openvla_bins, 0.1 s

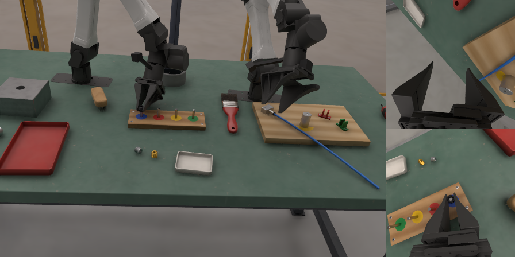R -148 -60 1022, -20 96 -21, -97 -17 14, 15. L 212 -63 961, -20 97 -17, 72 26 64, 75. Camera 576, 7 -83 -56

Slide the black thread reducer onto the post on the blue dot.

128 128 128 127 129 128 17 128 128 128 128 128 128 255
